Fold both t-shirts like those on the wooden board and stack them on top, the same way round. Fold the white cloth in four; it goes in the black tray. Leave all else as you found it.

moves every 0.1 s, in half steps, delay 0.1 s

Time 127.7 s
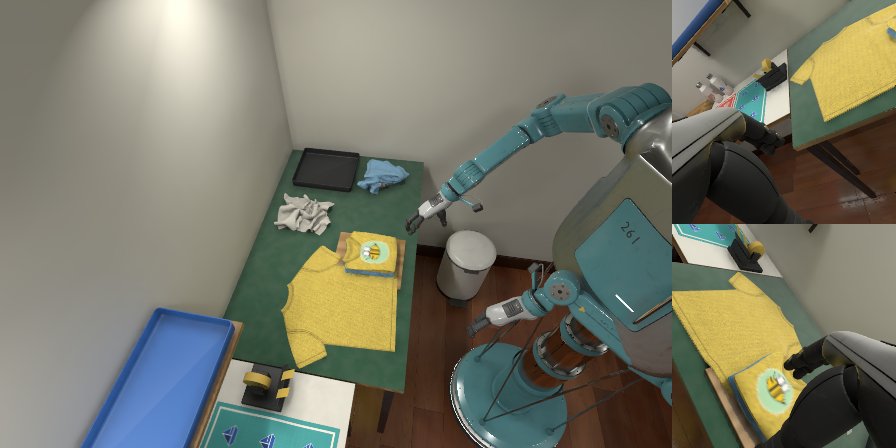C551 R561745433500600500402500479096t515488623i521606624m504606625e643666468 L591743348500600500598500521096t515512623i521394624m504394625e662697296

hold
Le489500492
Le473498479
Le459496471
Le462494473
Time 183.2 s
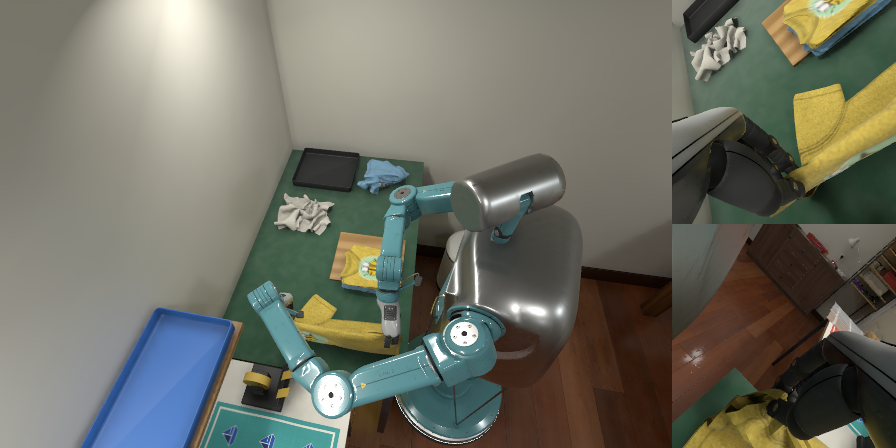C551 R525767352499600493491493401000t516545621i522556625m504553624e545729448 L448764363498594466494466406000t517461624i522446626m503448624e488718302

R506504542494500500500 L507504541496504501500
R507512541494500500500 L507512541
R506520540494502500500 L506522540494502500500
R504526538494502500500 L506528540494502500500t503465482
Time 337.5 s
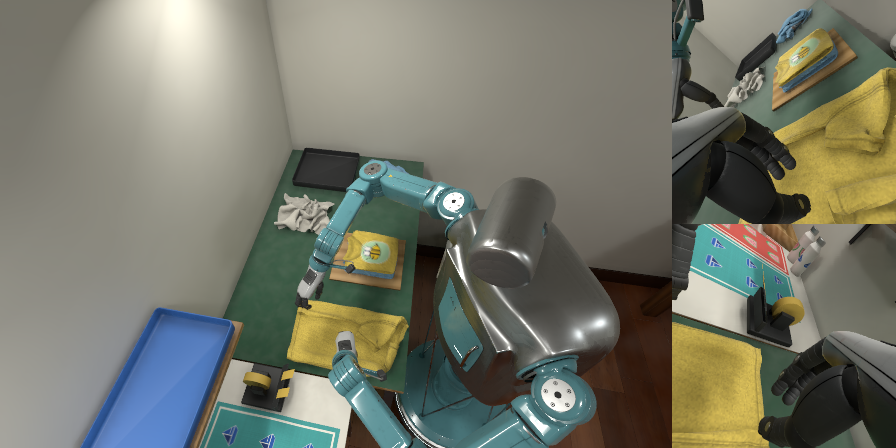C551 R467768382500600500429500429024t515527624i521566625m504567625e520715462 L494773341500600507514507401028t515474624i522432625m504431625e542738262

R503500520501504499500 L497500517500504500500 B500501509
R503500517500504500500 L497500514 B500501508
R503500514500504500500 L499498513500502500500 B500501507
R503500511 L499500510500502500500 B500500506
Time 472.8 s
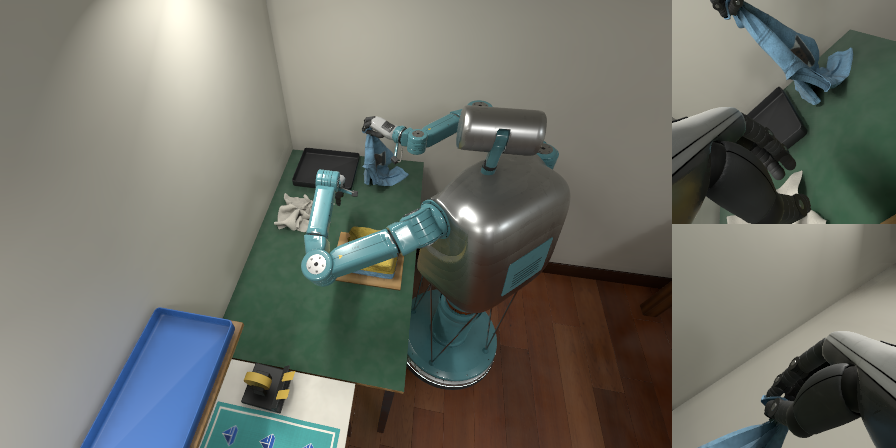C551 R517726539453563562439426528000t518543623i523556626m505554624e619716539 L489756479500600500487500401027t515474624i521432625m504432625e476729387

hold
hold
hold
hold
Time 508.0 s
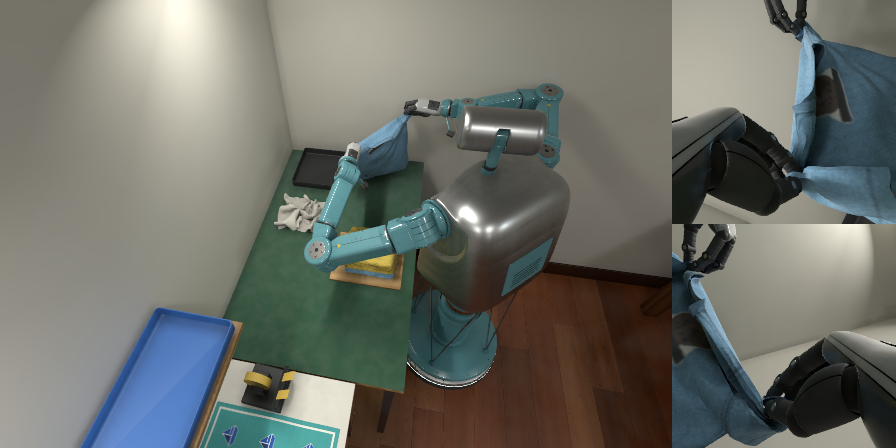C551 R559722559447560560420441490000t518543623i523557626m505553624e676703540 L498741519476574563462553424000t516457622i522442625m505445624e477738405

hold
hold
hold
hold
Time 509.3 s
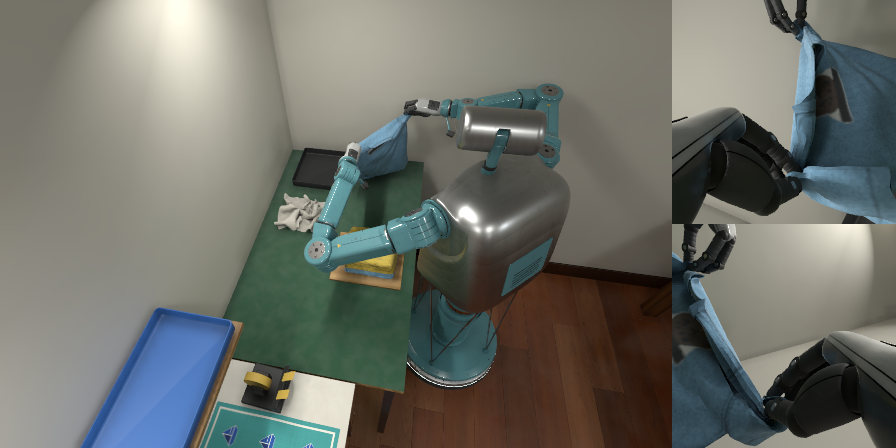C551 R559722559448560560420441490000t518543623i523557626m505553624e676703540 L498741519476574563462553424000t516457622i522442625m505445624e477738405

hold
hold
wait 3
R500494500 L500494500
R501486499e503502497 L499486499e501488499
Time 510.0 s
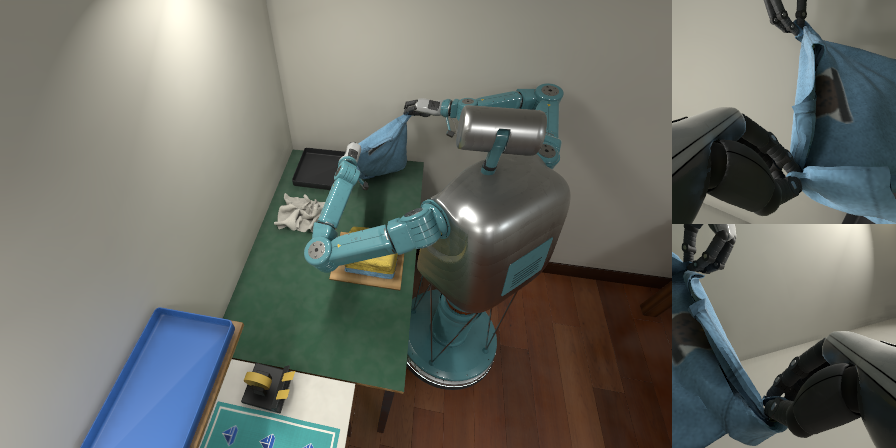C551 R559722559448560560420441490000t518543623i523557626m505553624e676703540 L498741519476574563462553424000t516457622i522442625m505445624e477738405

R501476499e501502496 L500476497e506478497
R503468500e503492494 L501468499501500501500e508470497
R501460499e501482493 L501460499e507464499
R500452500e500476492 L500454500e506460500
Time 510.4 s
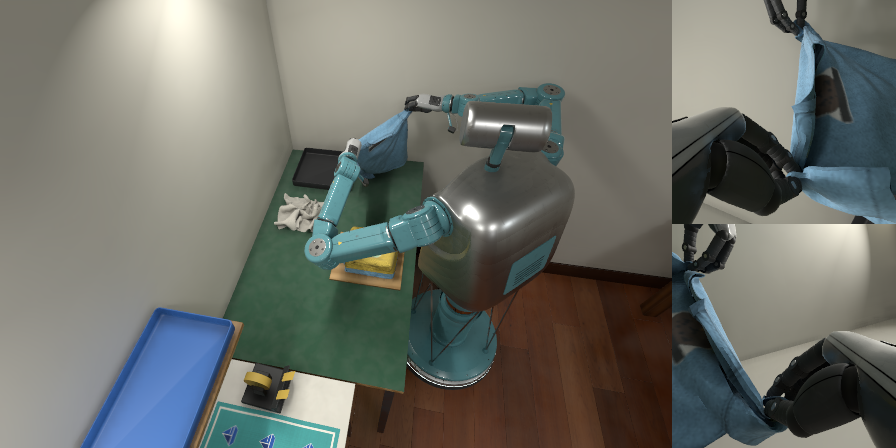C551 R559716559448560560420441490000t518543623i523557626m505553624e676702539 L498735519475573564461553425000t516457622i522442625m505445624e477734405

R500448500e500472492 L500448500e507458501
R500450500501500501500e500468492 L500450500e508456500
R501452499e500466492 L500452500e507454499
R501456499e500466492 L500456500e507456499
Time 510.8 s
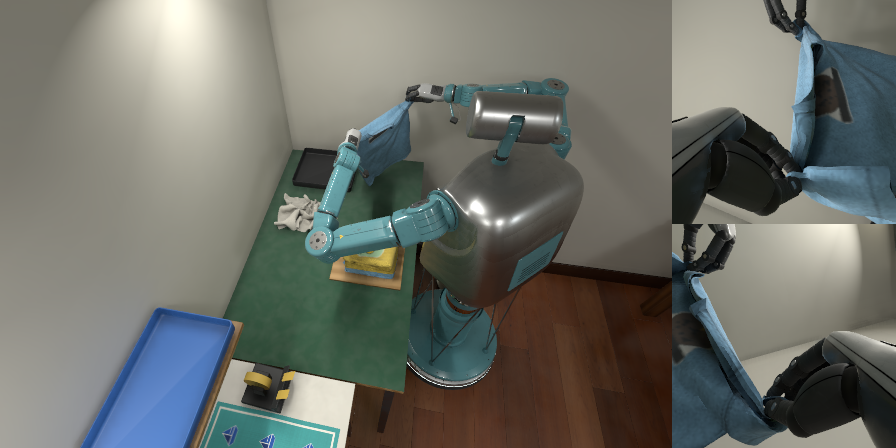C551 R559705559447559561420440489000t518543623i523557626m505553624e676696537 L498724518475573564461553424000t516457622i522442625m505445624e479726405

R501458501e500466492 L500458500e507458499
R500460503e499466493 L499460499e507458496
R500458500e499466493 L500458500e506458497
R500458500e499466493 L500460500e507458499
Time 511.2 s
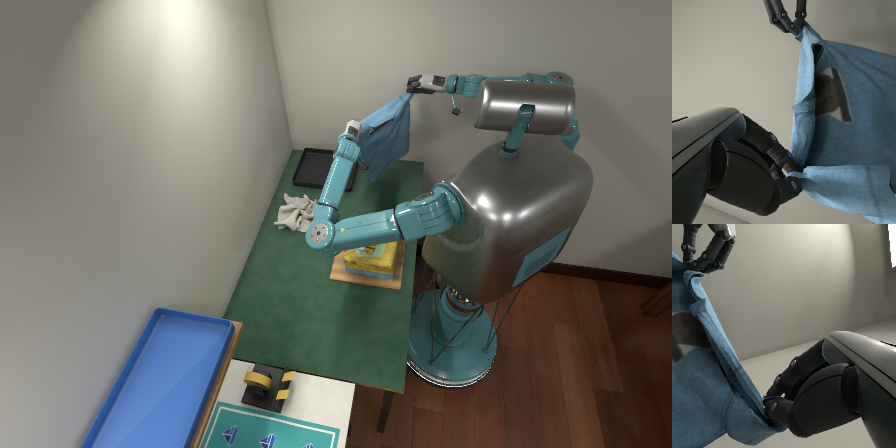C551 R559696559447559561421440489000t518543623i523557626m505553624e676689536 L498715518475573564461553424000t516457622i522442625m505445624e480716405

R500458500e499464493 L500458500e507456499
R500456500e499462493 L500456500e506454497
R500456500e499464493 L500456500e504456499
R500460500e499466493 L500460500e504460499
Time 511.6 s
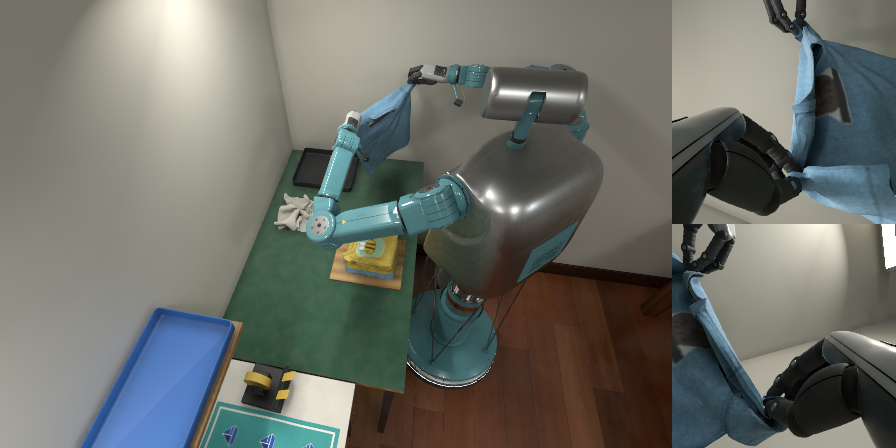C551 R559687559447559561421440489000t518543623i523557626m505553624e676681534 L499706518475573564461553424000t516457622i522442625m505445624e482707404

R500462500e500468494 L500462500e504462499
R500462500e499468496 L499462499e504462499
R500462500e499468496 L499462499e504462499
R501462501e499468496 L499464501e506462500
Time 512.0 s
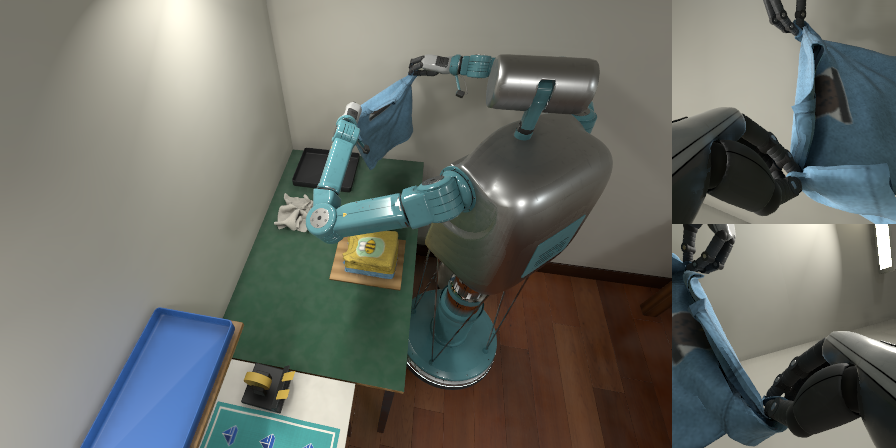C551 R559679559447559561421440489000t518543623i523557626m505553624e676674533 L498698518475573564461553424000t516457622i522442625m505445624e483699404

R501460501e499468496 L499462501e506460500
R500460500e497466494 L500460500e506460500
R500458500499500499500e497466494 L500456500e506458500
R500456500e497464494 L500456500e506456500
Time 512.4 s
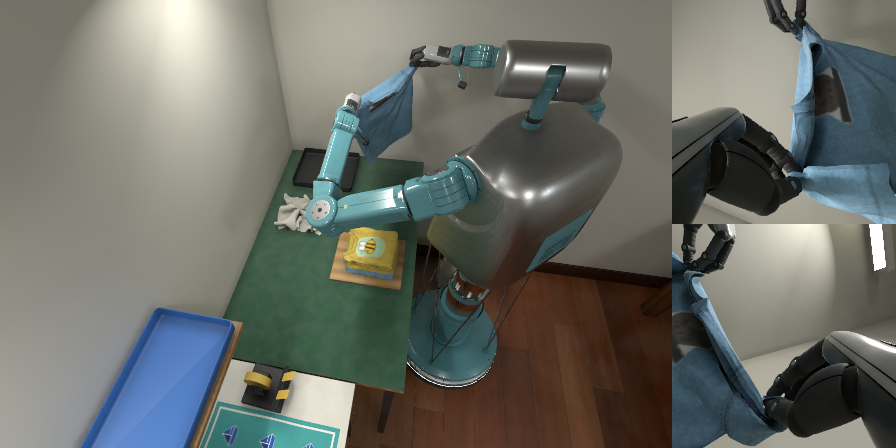C551 R559670559447560560420440489000t518543623i523557626m505553624e676668532 L498690519475573564461553424000t516457622i522442625m505445624e484691404

R500456500e497462494 L500454500e503454500
R500458500e499466496 L500460500e503458500
R499462501e499472496 L500462500e503460500
R500464503e499474496 L500464500e504462499
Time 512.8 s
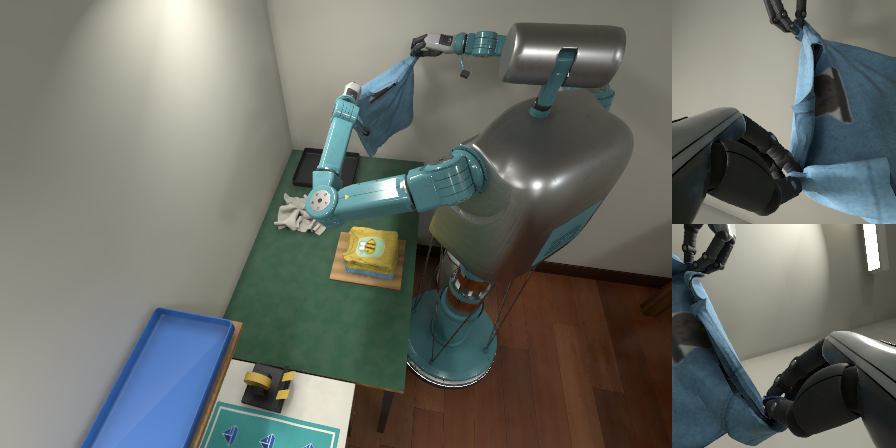C551 R559662559448560560420441490000t518543623i523557626m505553624e675660531 L498681519475573564461553424000t516457622i522442625m505445624e484681404

R501468501e499476496 L500468500e506464500
R500476500e499484496 L500476500499500499500e504472499
R500486500e497496497 L500486500e503484500
Re497504497 Le503494500
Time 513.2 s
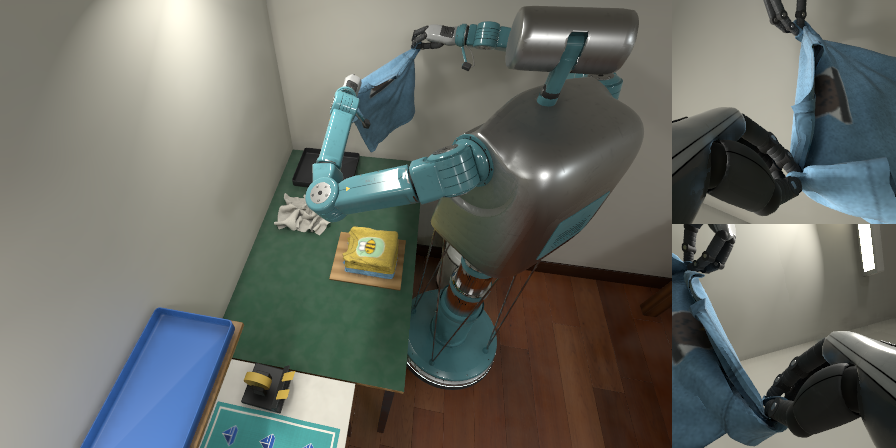C551 R559656559447560560420441489000t518543623i523557626m505553624e675655530 L498675519476573563461553424000t516457622i522442625m505445624e485674404

L499500501
R500498500
hold
hold
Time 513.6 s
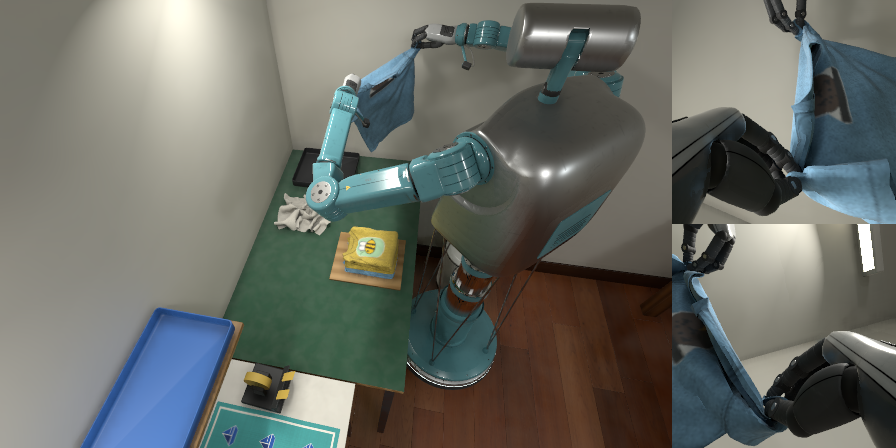C551 R559656559447560560420441490000t518543623i523557626m505553624e674656530 L498675519476574563461552424000t516457622i522442625m505445624e486674404

hold
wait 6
B499501503
B496505511
B492509522
